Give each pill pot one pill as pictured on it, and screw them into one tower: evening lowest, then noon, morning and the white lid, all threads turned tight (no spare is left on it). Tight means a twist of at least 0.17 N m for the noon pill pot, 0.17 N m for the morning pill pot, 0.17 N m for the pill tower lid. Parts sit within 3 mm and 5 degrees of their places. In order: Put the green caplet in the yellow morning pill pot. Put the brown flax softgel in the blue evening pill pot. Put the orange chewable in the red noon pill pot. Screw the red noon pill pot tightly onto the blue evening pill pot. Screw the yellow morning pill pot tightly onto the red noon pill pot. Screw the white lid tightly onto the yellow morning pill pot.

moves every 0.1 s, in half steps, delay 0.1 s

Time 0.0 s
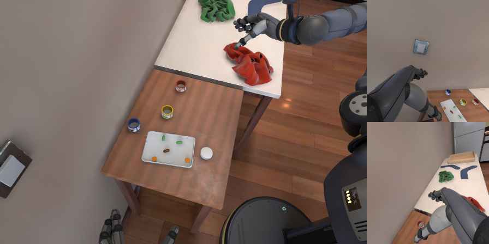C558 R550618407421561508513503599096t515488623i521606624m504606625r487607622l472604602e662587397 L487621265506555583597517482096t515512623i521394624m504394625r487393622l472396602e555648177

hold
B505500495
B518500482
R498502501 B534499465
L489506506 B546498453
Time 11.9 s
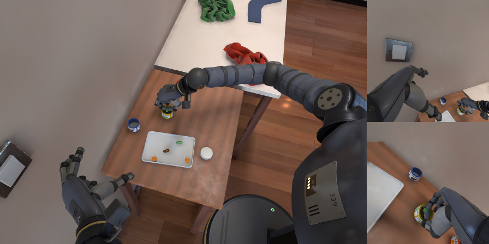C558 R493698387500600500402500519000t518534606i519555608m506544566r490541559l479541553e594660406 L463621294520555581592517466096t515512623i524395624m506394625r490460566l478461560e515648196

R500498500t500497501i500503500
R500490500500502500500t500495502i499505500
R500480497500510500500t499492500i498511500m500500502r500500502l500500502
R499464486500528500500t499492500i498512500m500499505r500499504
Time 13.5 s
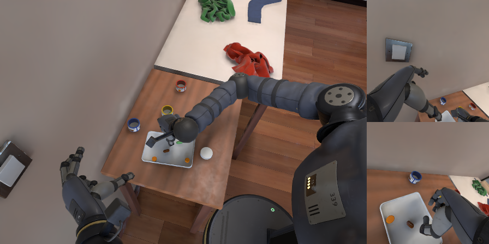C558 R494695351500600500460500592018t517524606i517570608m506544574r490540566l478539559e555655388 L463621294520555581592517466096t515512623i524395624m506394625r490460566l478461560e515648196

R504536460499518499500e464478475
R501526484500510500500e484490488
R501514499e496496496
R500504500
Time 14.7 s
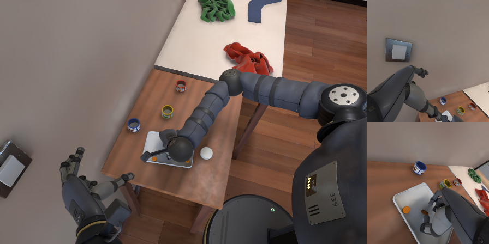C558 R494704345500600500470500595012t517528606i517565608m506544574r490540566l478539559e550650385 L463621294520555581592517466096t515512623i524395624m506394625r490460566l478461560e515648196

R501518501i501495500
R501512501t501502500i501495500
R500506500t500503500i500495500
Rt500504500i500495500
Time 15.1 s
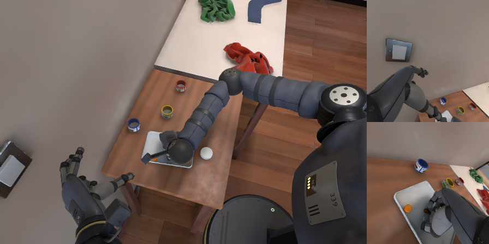C558 R494706345500600500469500595006t518531606i518559608m506544574r490540566l478539559e550650385 L463621294520555581592517466096t515512623i524395624m506394625r490460566l478461560e515648196

Rt500504500i501495500
Rt500504500i501495500
Rt500499500i500499499
Rt500501499i500497498m500500499r500500499l501500499
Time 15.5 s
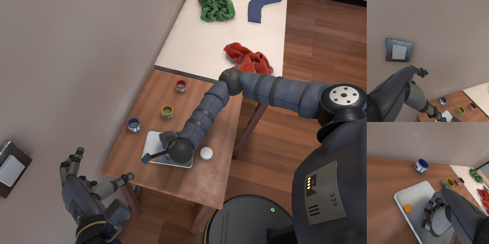C558 R494706345500600500469500595002t517533607i519555609m506544574r490540566l478539559e550650385 L463621294520555581592517466096t515512623i524395624m506394625r490460566l478461560e515648196

Rt501502498m500500497r500500497l501500497
R500492500t501504498i501497498e497490503
R497480503500498500500i500496498m500500497r500500497l501500497e493476507
R477470516500496500500i501496499m500500497r500500497e490460510
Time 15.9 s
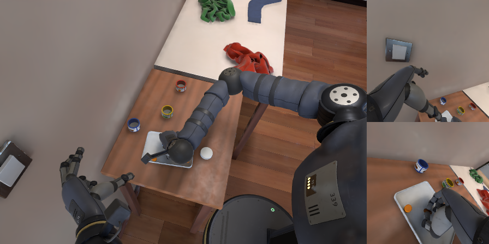C558 R494704345500600500469500595000t518534606i519554607m506544571r491540563l479539556e549648385 L463621294520555581592517466096t515512623i524395624m506394625r490460566l478461560e515648196

R455466534500492500500m500500497l500500498e492458512
R429468554500490500500m500500497r500500497l500501498e495462512
R412474569500488500500e496472507
R404476575500486500500m500500498r499501498l500501499e493474502
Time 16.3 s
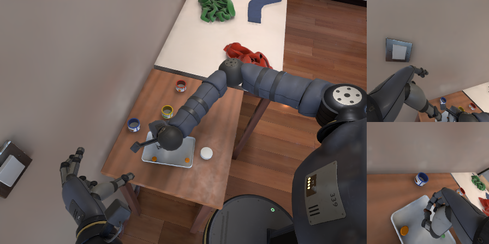C558 R480698355500600500462500593000t518534607i519554608m507544567r491540560l479540554e548640387 L463621294520555581592517466096t515512623i524395624m506394625r490460566l478461560e515648196

R407478574500486500500e493484496
R419488567499488501500
R438500555500490503500
R464510533501492501500
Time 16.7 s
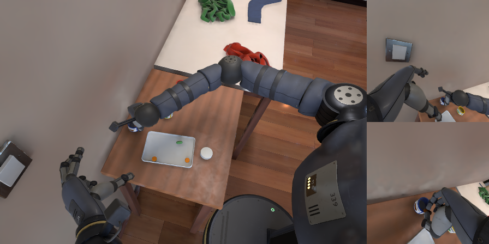C558 R463696369501600500454501589000t518534607i519554608m507544566r490541559l479540553e546638386 L463621294520555581592517466096t515512623i524395624m506394625r490460566l478461560e515648195

R486516512
R497514500
hold
hold
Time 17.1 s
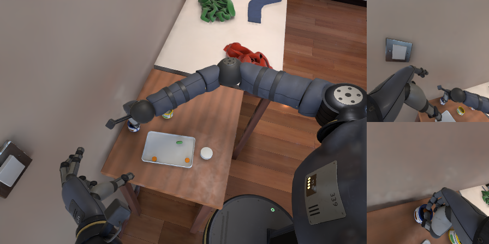C558 R461698371501600500453500588000t518534607i519554608m507544566r490541559l479540553e545639385 L463621294520555581592517466096t515512623i524395624m506394625r490460566l478461560e515648196

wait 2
R500500500500498500500t500502499i500498499
R500500500500496500500t500500499i500499500
R500498500t500498500i500502500
R500496500t500497500i500503500
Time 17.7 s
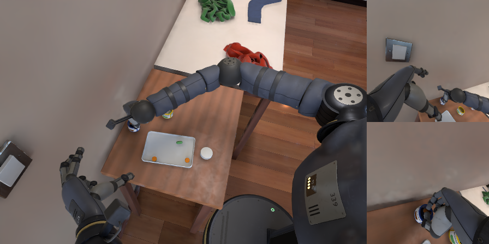C558 R461698371500600500451500587001t518534607i519554609m507544566r490541559l479540553e545639385 L463621294520555581592517466096t515512623i524395624m506394625r490460566l478461560e515648196

R501490499t500496500i500504500
R504484496500496500500t499492500i499511500m500500503r500500502l500500502
R517480475500478500500t499489500i498516499m500499505r500498503l500500503
R532482451499460501500t499493501m500500506r500498503l500500503
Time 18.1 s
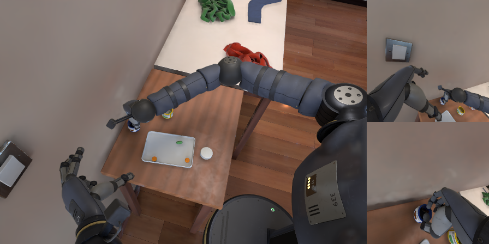C558 R462696370500600500449500586012t518526607i519563608m507544568r490541560l478540554e547638387 L463621294520555581592517466096t515512623i524395624m506394625r490460566l478461560e515648196

R548494425500444500500t499497500m500500505r500500502e533496538
R559504407500436500500i499501500r500500502l500500502e530498533
R564510398500436500500i499500500r500500502e525500526
R563514400499438499500r500500502e519504518
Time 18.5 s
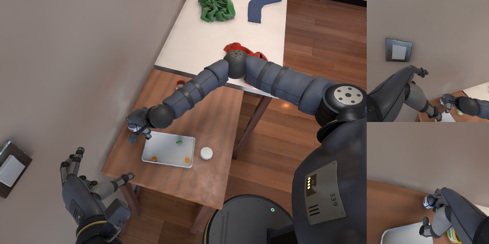C558 R472695353500600501418499557022t517521607i517573608m507544573r490539563l478540557e553637394 L463621294520555581592517465096t515512623i524395624m506394625r490460566l478461560e515648196

R552520414499444499500m500500501l500500501e515508511
R540524436499454499500r500501501e510510507
R523526464499470499500r500501501l501499501
R508524488r500501501
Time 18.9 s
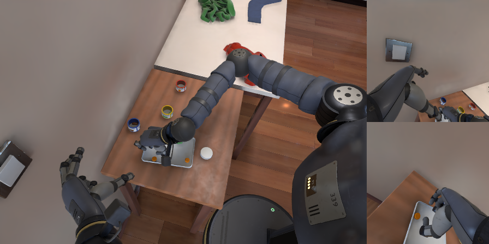C558 R483699337500600500403500523022t517521607i517572607m507544574r490540565l478540559e555639395 L463621294520555581592517465096t515512623i524395624m506394625r490460566l478461560e515648196

R500514500500496500500
hold
hold
hold
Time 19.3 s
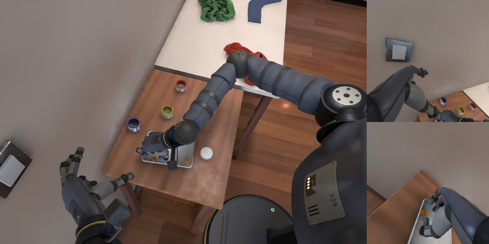C558 R483702336500600500402500519022t517521607i517572607m506544574r490540566l479539559e555640395 L463621294520555581592517466096t515512623i524395624m506394625r490460566l478461560e515648196

hold
R499504499t501505500i501495500
R499510499
R499516499i500495500
R500518500t500502500i500495500
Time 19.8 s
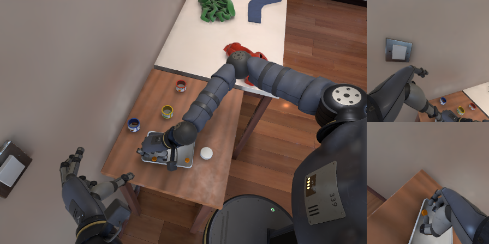C558 R483703336500600500402500520016t517525607i517568607m506544574r490540566l479539559e555641395 L463621294520555581592517466096t515512623i524395624m506394625r490460566l478461560e515648196

R500516500i501495500
R500512500t500502500i501495500
R500506500t500503500i500495500
R500502500t500504500i500495500
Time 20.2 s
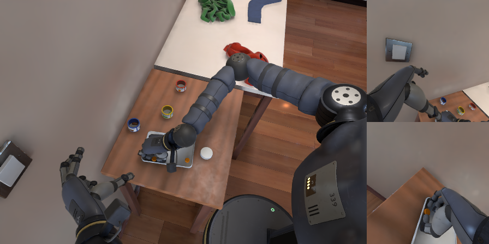C558 R483706336500600500402500520009t517528607i518561608m507544574r490540566l479539559e555643395 L463621294520555581592517466096t515512623i524395624m506394625r490460566l478461560e515648196

Rt500504500i500495500
Ri500498500
Rt500501499i500498499m500500499
Rt501502498i501497498m500500497r500500497l500500497
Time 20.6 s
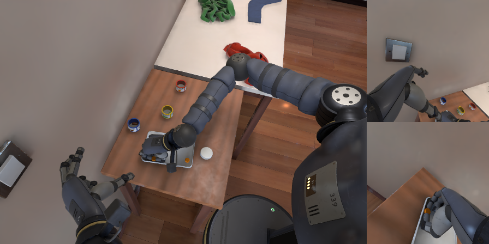C558 R483706336500600500402500520006t517530607i518559608m507544574r490540566l479539559e555643395 L463621294520555581592517466096t515512623i524395624m506394625r490460566l478461560e515648196

hold
R500492500t501504498i501495498m500500497r500500497
R502482504t500503499m500500497r500500497l501501498
R505472524500498500500m500500497l501501498
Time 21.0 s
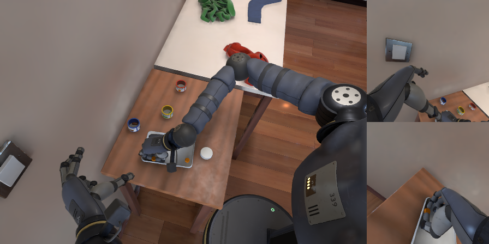C558 R483705336500600500402500520005t518531607i518559608m507544570r490540562l479540556e556642395 L463621294520555581592517466096t515512623i524395624m506394625r490460566l478461560e515648196

R513468548500496500500m500500497r500501497l500501498
R520470578500494500500t499501498i500496498e556468552
R527476601500494500500r500501499e573464559
R531480613500494500500i501496498e584464559
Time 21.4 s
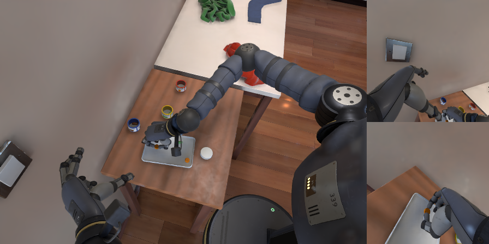C558 R486698351500600501401500516006t518531607i518559608m507544567r490541559l478541554e567636405 L463621294520555581592517466096t515512623i524395624m506394625r490460566l478461560e515648196

R531486616499494499500t500502499r500500501l500499501
R531488616499494499500
R532488619500494500500
R533488618500494500500
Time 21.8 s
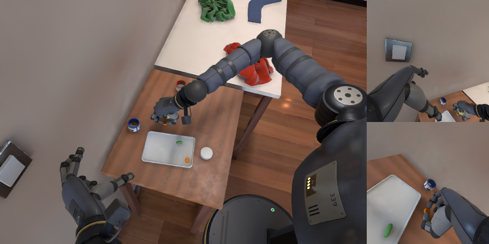C558 R493696376500600500401500511005t518531607i518559608m507544567r490541560l478540555e585630415 L463621294520555581592517465096t515512623i524395624m506394625r490460566l478461560e515648196

R533490618500494500500
R533492618500494500500
R533494618500494500500
R534496616500494500500
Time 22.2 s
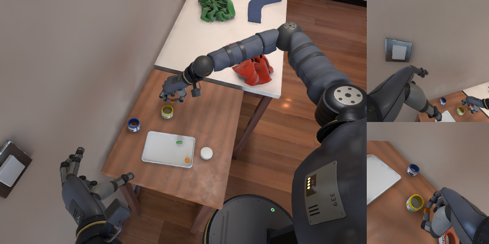C558 R500694402500600500400500507005t518531607i518559608m507544567r490541560l478540555e601626418 L463621294520555581592517465096t515512623i524395624m506394625r490460566l478461560e515648196

R533500609
R528508591500496500500
R521514569501494501500i501495497r500501499l501501499
R513518539t500503498m500500499
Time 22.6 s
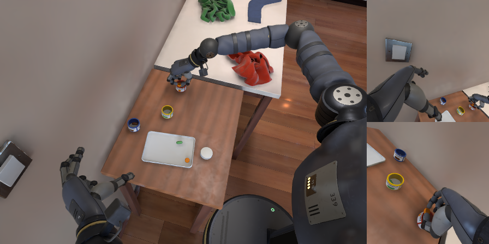C558 R506695421500600500400500504005t518531607i518559608m507544567r490541560l478540555e607625418 L463621294520555581592517466096t515512623i524395624m506394625r490460566l478461560e515648196

R505518515t499502499i500496498e493494502
R500512503m500501500e492494500
Rm500500501r500500501e497498500
Ri501496498l500499501
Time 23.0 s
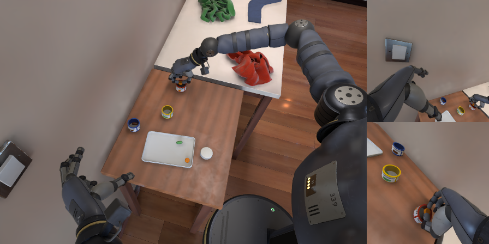C558 R507698424500600500400500503006t517531607i518559608m507544567r490542560l479541554e607625419 L463621294520555581592517466096t515512623i524395624m506394625r490460566l478461560e515648196

R501500499
hold
hold
hold
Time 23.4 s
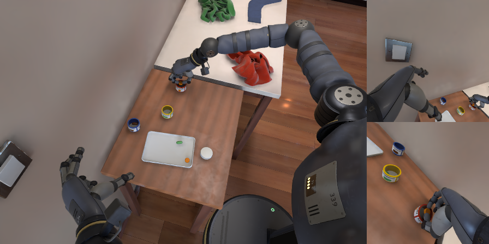C558 R507698424500600500400500503005t517531607i518559608m507544567r490542560l479540555e607625419 L463621294520555581592517466096t515512623i524395624m506394625r490460566l478461560e515648196

R500500500499498499500t500501499i500498499
R500500500499496499500t501500500i500499500
R500498500t500498500i500502500
R500496500t500496501i500503500
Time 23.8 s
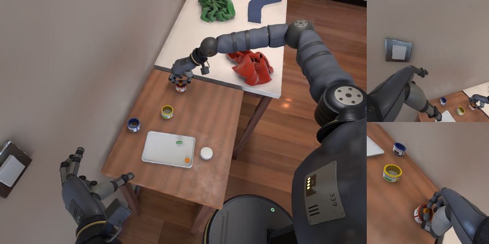C558 R507698424500600500400500501006t518531607i518559608m507544567r490542560l479540555e606625419 L463621294520555581592517466096t515512623i524395624m506394625r490460566l478461560e515648196

R500492500t499494500i499508500m500500501r500500501l500500501
R500488500t499489500i498514499m500500504r500499503l500500502
R500480500500482500500m500500505r500498503
R499472499500462500500m500500504r500499503l500500502
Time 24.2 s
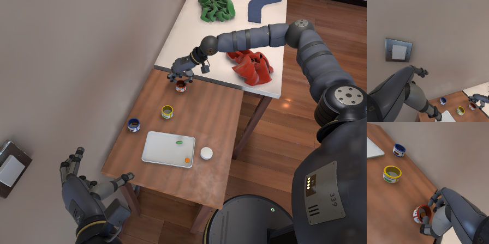C558 R507695424500600500400500497023t517520608i517573607m507543571r491541563l478540557e607625419 L463621294520555581592517466096t515512623i524395624m506394625r490460566l478461560e515648196

R500468500500452500500t500499499m500500503l500500502
R500470500500452500500r500500502
R500476500500466500500
R501482499500484500500l501499501
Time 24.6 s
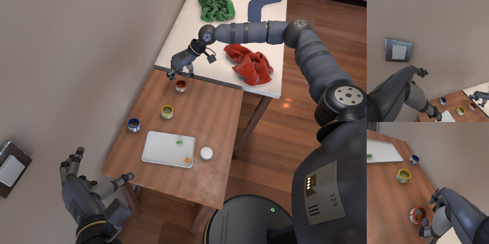C558 R507689423500600500406500466025t517519607i516575607m507543574r491540565l478540558e604625418 L463621294520555581592517466096t515512623i524395624m506394625r490460566l478461560e515648196

R501490499500494500500
R500496500
hold
R500500500
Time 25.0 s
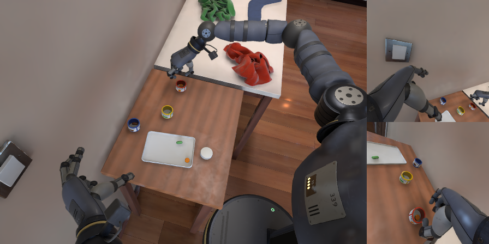C558 R507688424500600500407500463025t517519607i516575607m507543574r491540566l479539559e604625418 L463621294520555581592517466096t515512623i524395624m506394625r490460566l478461560e515648196

Ri500500501
Rt500499504i500503506m499500505
Rt502491512i501513514m498505522
Rt501480516i503523515m498528543
Rt498473511i506524509m501552542
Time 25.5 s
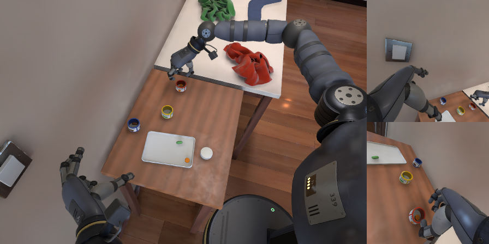C558 R507688423500600500407500463047t518509619i518591622m505550600r491540566l479539559e604625418 L463621294520555581592517466096t515512623i524395624m506394625r490460566l478461560e515648196

Rt500480504i505512503m502550525
Rt498491500i504505500m501534507
Rt499496499i502502499m500516500
hold
